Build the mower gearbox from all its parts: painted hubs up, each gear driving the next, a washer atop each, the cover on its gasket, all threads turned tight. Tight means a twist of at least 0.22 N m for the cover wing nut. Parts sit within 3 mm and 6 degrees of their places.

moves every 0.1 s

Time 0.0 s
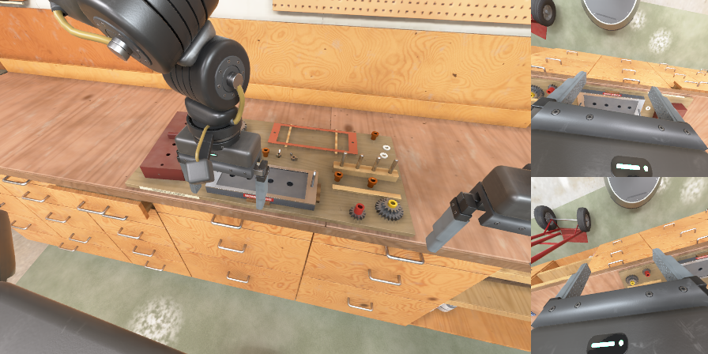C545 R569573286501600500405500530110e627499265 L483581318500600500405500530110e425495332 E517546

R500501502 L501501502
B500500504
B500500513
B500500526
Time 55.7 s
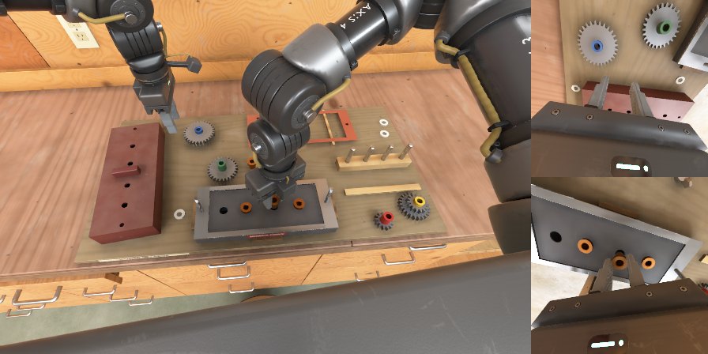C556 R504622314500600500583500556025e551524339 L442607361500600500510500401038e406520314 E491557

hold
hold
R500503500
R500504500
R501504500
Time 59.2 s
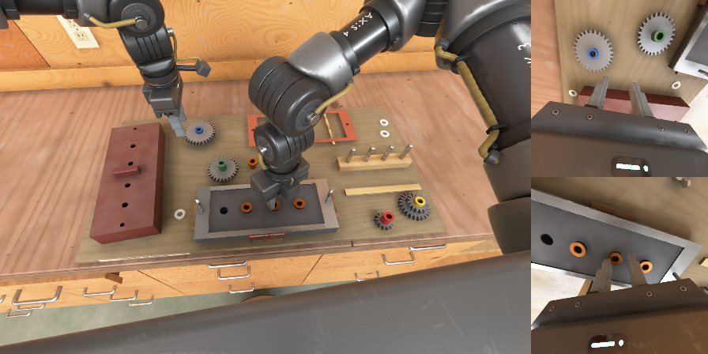C556 R508624316500600500583500556026e556527340 L449609359500600500510500401038e410521315 E491557

R544489520 L545514489
R549491523 L549515488
R550492523e558489489 L548516488
R549491523 L548516487
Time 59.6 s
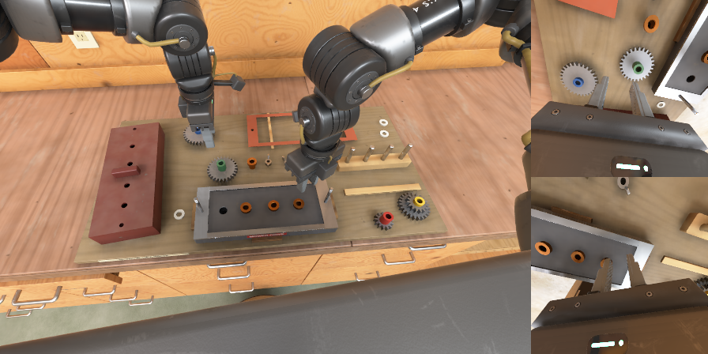C556 R526620325500600500583500556026e578523338 L467615354500600500510500401038e421525319 E491557

R547491523 L547515487
R548491523 L546515487
R548492523 L541515489
R549491523 L531514492
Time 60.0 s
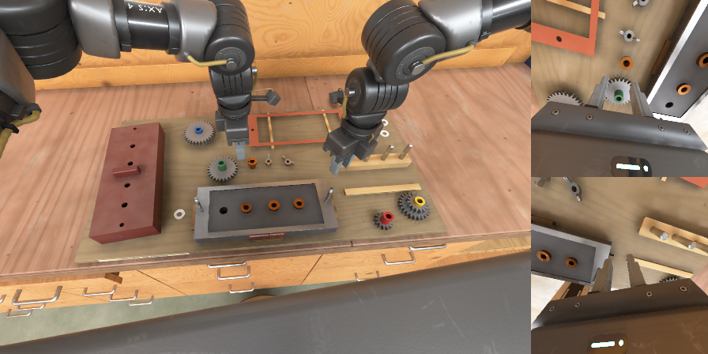C556 R545616334500600500583500556026e600522330 L485620349500600500510500401038e435530321 E491557

R549491523e543496475 L516511496
R548491523e538496475 L506508499
R547491523e535498475 L501506499
R545492522e528500478 L500505499
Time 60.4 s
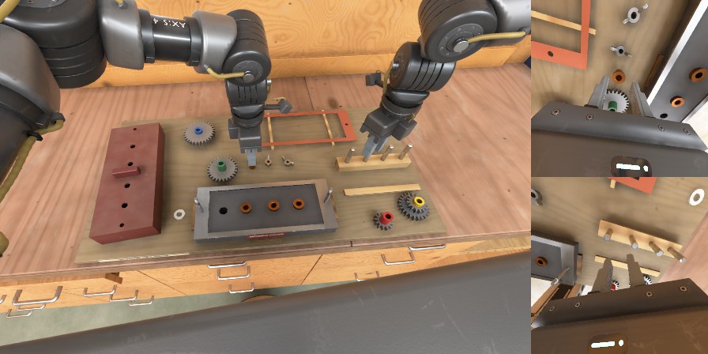C556 R565612344499600500583501556026e617522320 L490624348500600500510500401038e440533321 E491557

R543493521
R533498516
R521504510
R509506505
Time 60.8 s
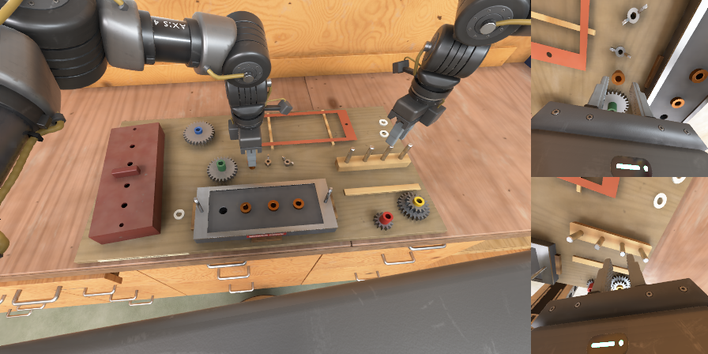C556 R579611350499600500583501556026e624523315 L490624348500600500510500401038e439533321 E491557

hold
R499502500
hold
hold
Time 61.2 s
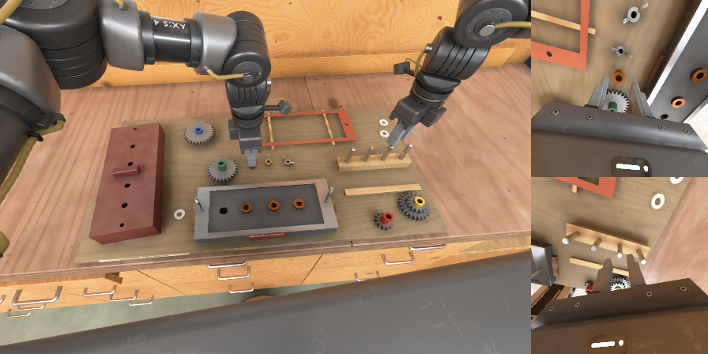C556 R579612351500600500583500556026e625524315 L490624348500600500510500401038e440533321 E491557

L500507501
R500501500 L500514502
L500518501
L500517500
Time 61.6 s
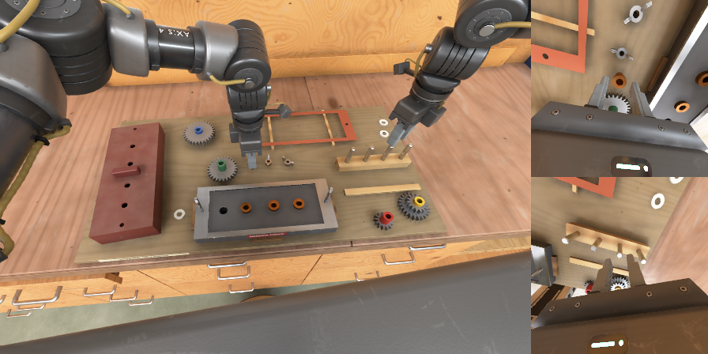C556 R579612351500600500583500556026e625524315 L490629349500600500510500401038e440536322 E491557

L500511499
hold
L500501500
L500501500500500500462
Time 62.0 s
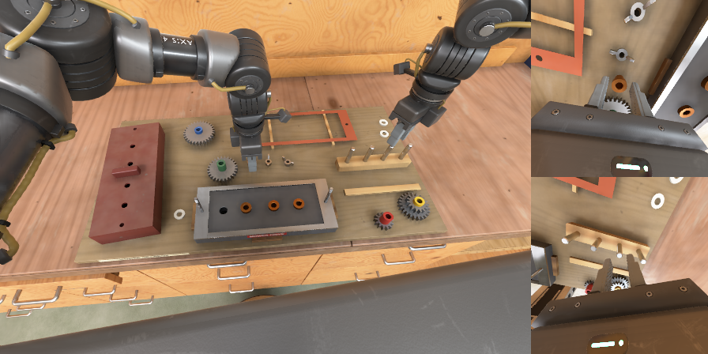C556 R579612351500600500583500556026e625524315 L490631349500600500510500401038e440538322 E491557

hold
hold
hold
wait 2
L499495499
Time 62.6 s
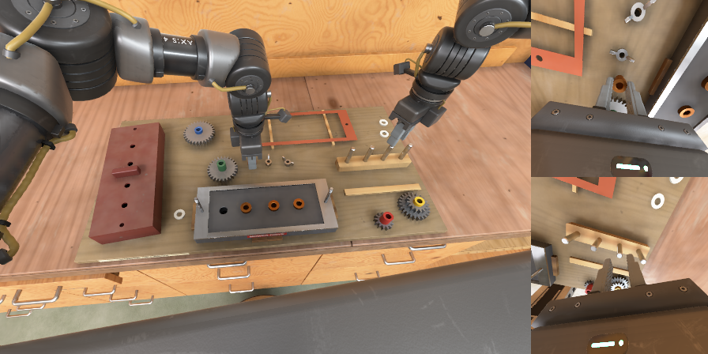C556 R579612351500600500583500556026e625524315 L490631349500600500510500401023e440538322 E491557

L498487497
L494478487
L489473476
L483476463
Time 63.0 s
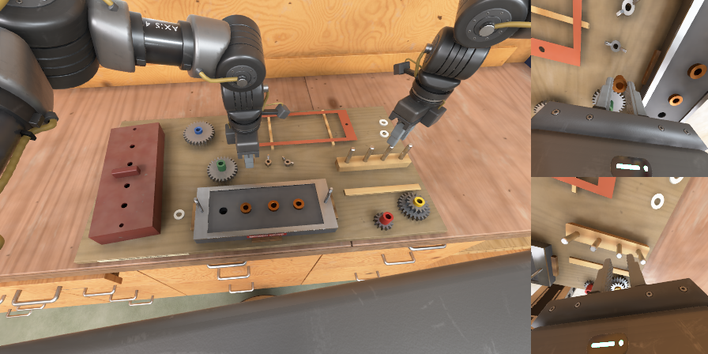C556 R579612350500600500583500556026e624524314 L488623344500600501510501401023e435532321 E491557

L479482454
L477490449
L477495448e471490495
L478502451e477495496
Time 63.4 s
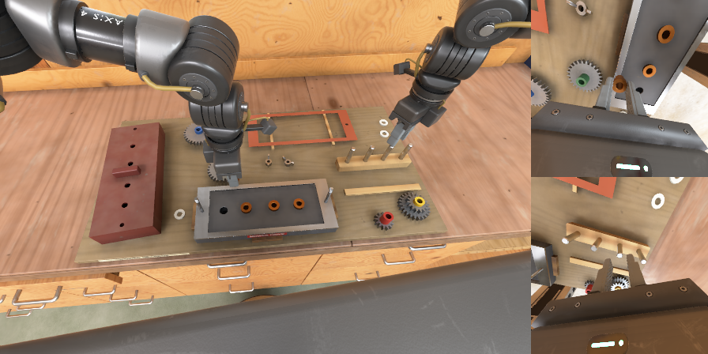C556 R580612351500600500583500556026e625524315 L479618325500600501510501401023e423527320 E491557

L481508457e485498497
L488512472e492504500
L494512487
L498510496
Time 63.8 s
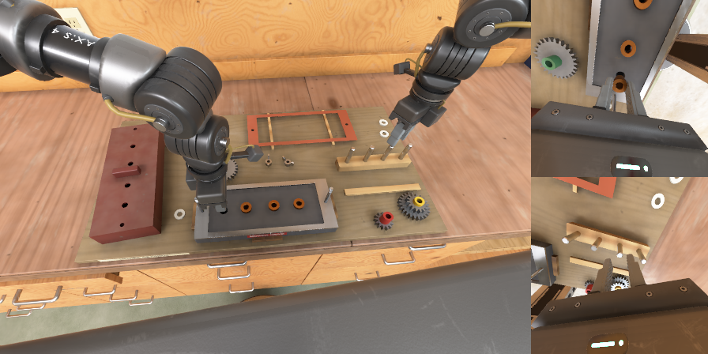C556 R579612351500600500583500556026e625524315 L474621313500600500510500401023e419529320 E491557

L499507499
hold
hold
L500501499
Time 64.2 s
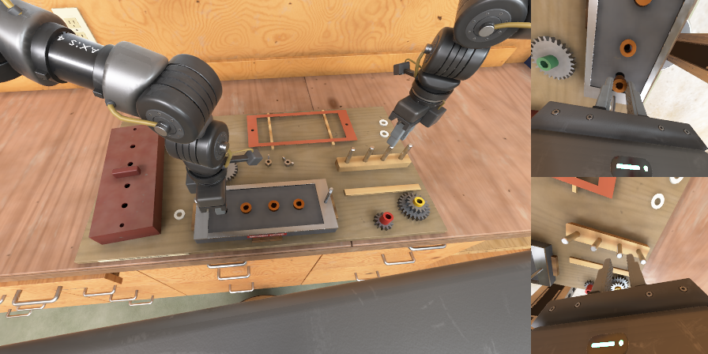C556 R579612351500600500583500556026e625524315 L474623312500600500510500401023e419530320 E491557

hold
hold
hold
L500502500
L500503500
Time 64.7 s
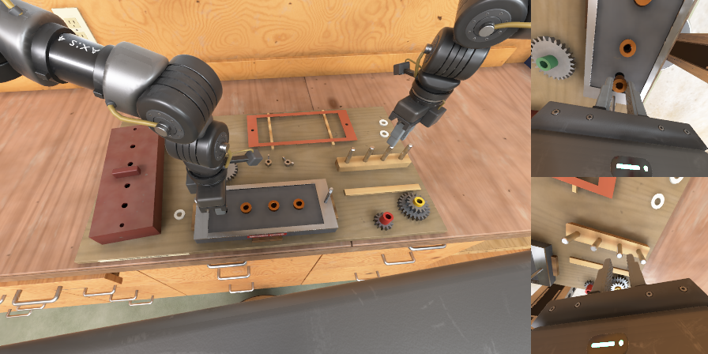C556 R579612351500600500583500556026e625524315 L474623312500600500510500401023e419530320 E491557

L501504500
L501504500
L501504500
L500505500
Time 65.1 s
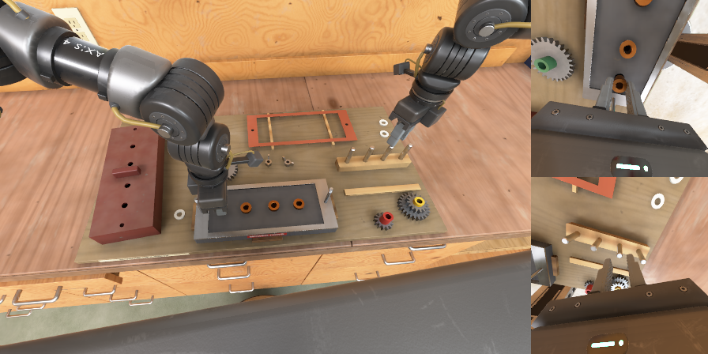C556 R579612351500600500583500556026e625524315 L474624312500600500510500401023e419531320 E491557

L500506500
L500506500
L500506500
L500506500
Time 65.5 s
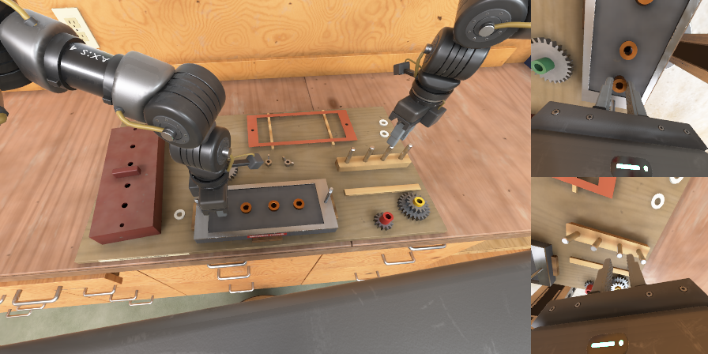C556 R579612351500600500583500556026e625524315 L474626312500600500510500401023e420533320 E491557

L500506500
L500506500
L500506499
L500506499
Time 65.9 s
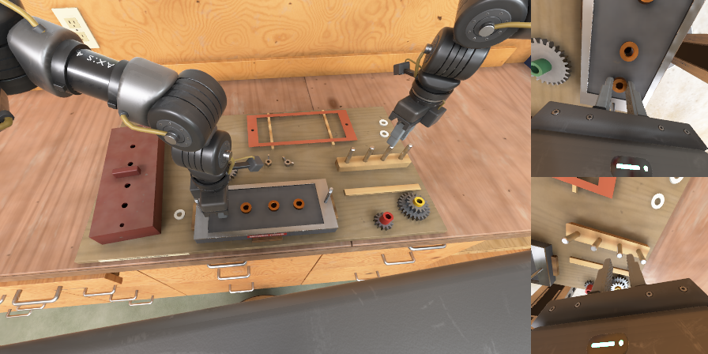C556 R579612351500600500583500556026e625524315 L474628312500600500510500401023e420535321 E491557

L500506500
L500506500
L500505500
hold
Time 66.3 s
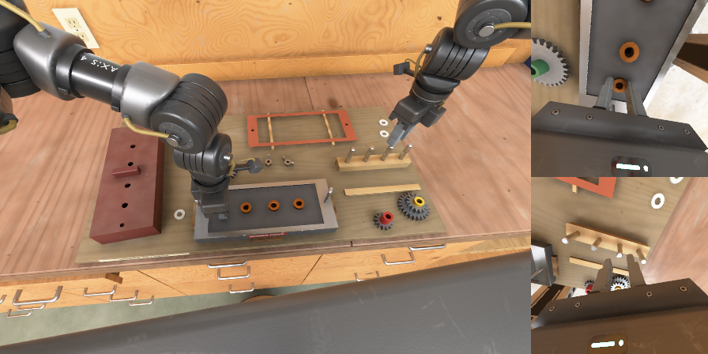C556 R579612351500600500583500556026e625524315 L474630313500600500510500401023e420536321 E491557

L500501500
hold
hold
hold
hold
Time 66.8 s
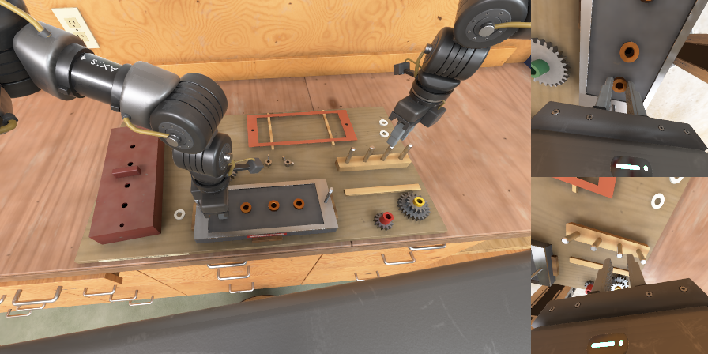C556 R579612351500600500583500556026e625524315 L474630313500600500510500401023e420536321 E491557

hold
R500507500
R500513500
R500519500
R500521500
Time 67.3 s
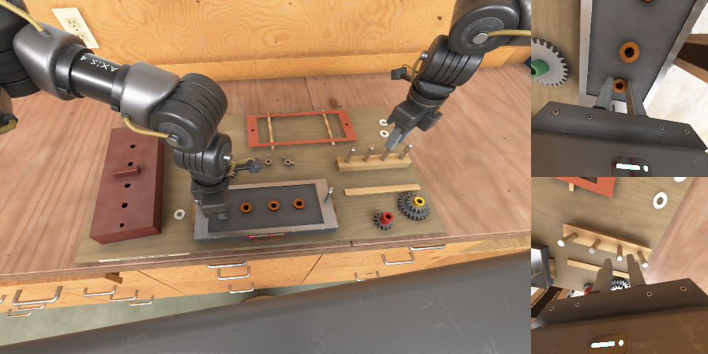C556 R579616351500600500583500556026e624526316 L474630312500600500510500401023e420536321 E491557

R500520500
R500516499
R500510499
hold
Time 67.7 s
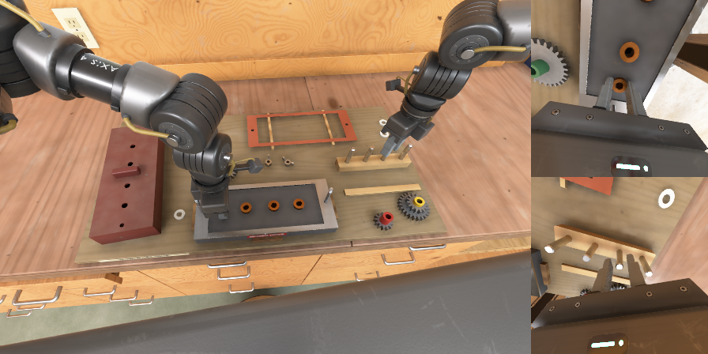C556 R580622350500600500583500556026e624530317 L474630312500600500510500401023e420536321 E491557

hold
R499500500500500500474 L500501499500500500515
hold
hold
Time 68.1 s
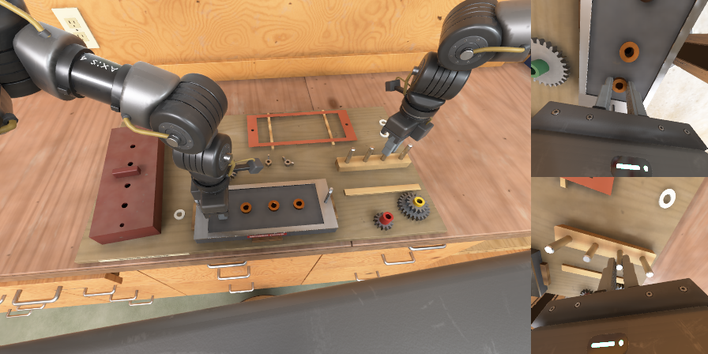C556 R579622350500600500583500556012e624530317 L474630312500600500510500401031e420536321 E491557

R500501500
hold
hold
R500501500
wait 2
R500494500 L500495500
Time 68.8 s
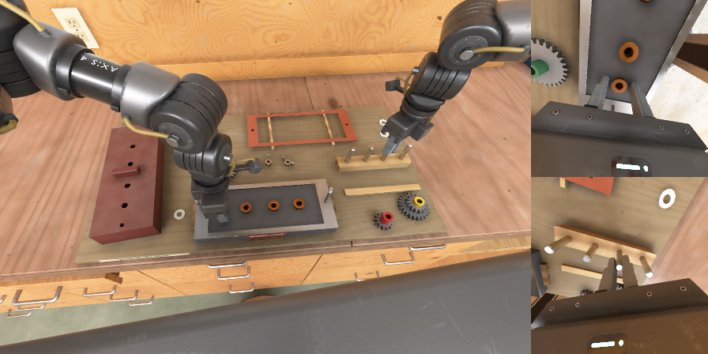C556 R579622350500600500583500556011e624530317 L474629312500600500510500401038e420536321 E491557

R500485500 L500487500
R500471500 L499474500e497472494
R498459498 L497465500500500500488e496456489
R490453495e495469492 L488460506500498500500e486453484
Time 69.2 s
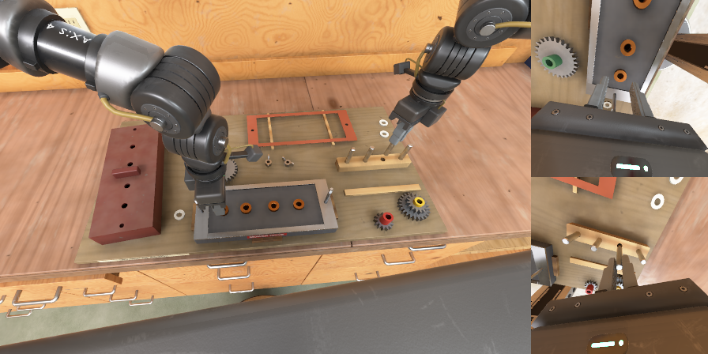C556 R579609350500600500583500556011e625524314 L473618313500600500510500401035e419526319 E491557

R480457491e487462495 L477465514500495500500e473464483
R465474486e479467503 L465476523500492500500
R451492481 L456488528500490500500
R445505479 L453495530500489500500
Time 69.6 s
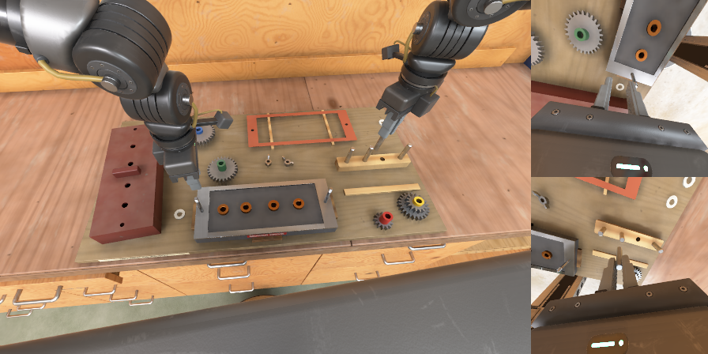C556 R564600344500600500583499556011e617513316 L459609322500600500522500402026e406517313 E491557

R445508478 L453496531500489500500
R446508478e459492522 L455495530500489500500
R447507476e454491521 L455494529500489500500
R446507477e451492519 L455495529500489500500
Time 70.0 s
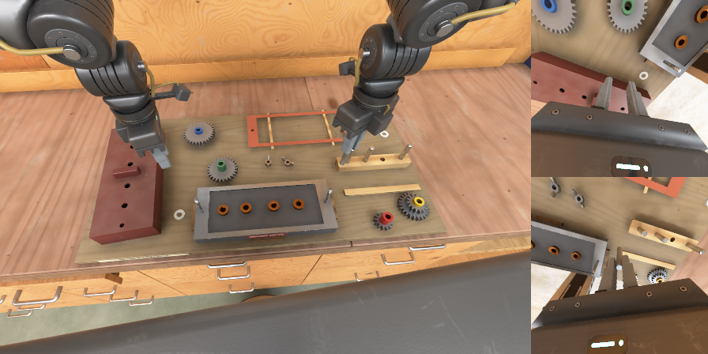C556 R542603335500600500583500556011e600510326 L441606334500600500537500407026e391517307 E491557

R445507477e448495518 L454496529500490500500
R446507478e446496515 L458498528500491500500
R446507478e444497512 L463500524501492501500
R446508477e442499509 L476506516501494501500
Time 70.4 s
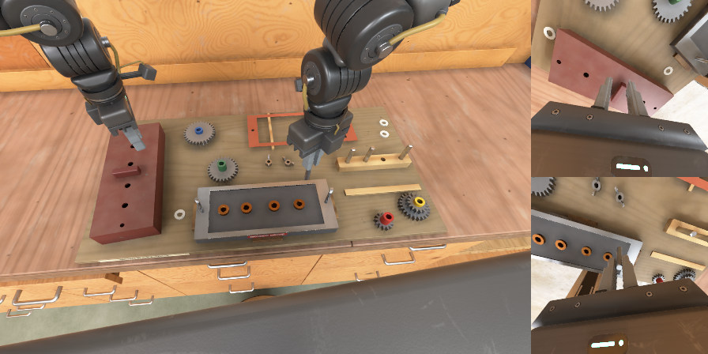C556 R520605326500600500583500556011e578509332 L425605345500600500548500412026e385518303 E491557

R446507477e441500506 L487509508
R447506478e442500502 L495507503500499500500
R447507478e442501498
R450508478
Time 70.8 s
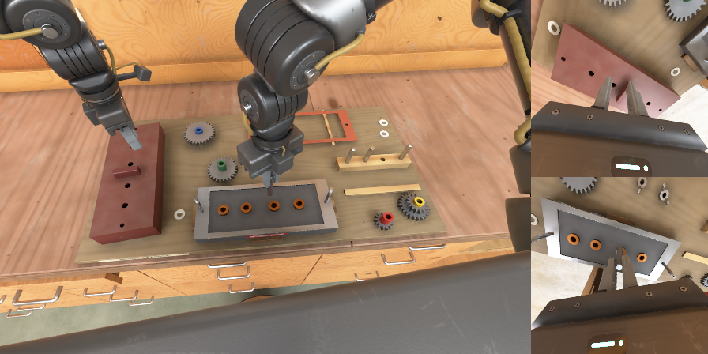C556 R499608317500600500583500556011e553510334 L422608346500600500549500413026e384520303 E491557

R455507481 L501501500
R470508487
R485509493 L501501500
R495508498
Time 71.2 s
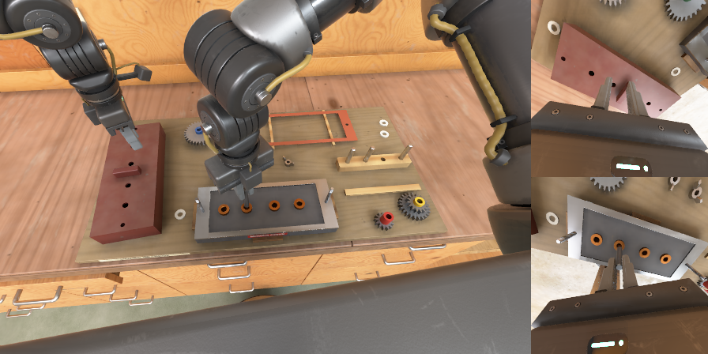C556 R488611313500600500583500556011e539513333 L423608346500600500549500413026e384520303 E491557

R499505500
hold
hold
hold
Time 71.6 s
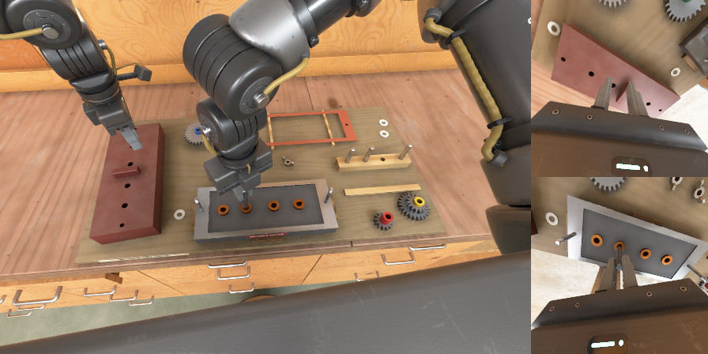C556 R488612313500600500583500556011e538514333 L422608346500600500549500413026e384520303 E491557

hold
hold
hold
hold
hold
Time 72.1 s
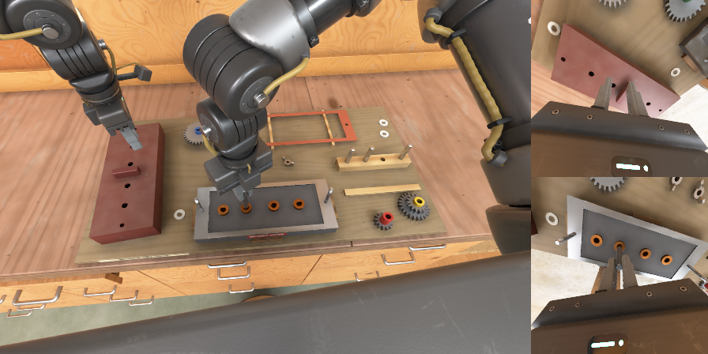C556 R488612313500600500583500556011e538514333 L422608346500600500549500413026e384520303 E491557

R500503500
R500504500
R501504500
R501504500
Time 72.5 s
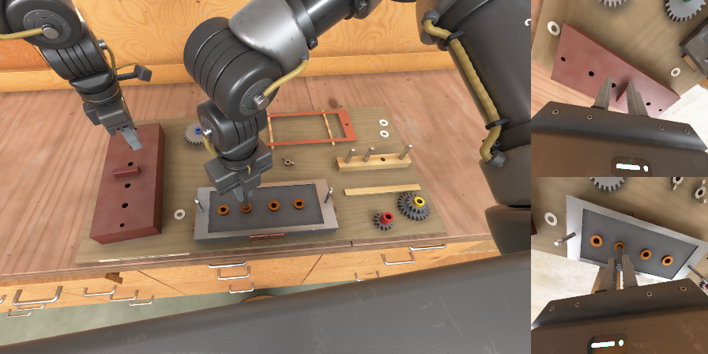C556 R488612313500600500583500556011e538515333 L422608346500600500549500413026e384520303 E491557

R500506500
R500507500
R500507500
R500507500
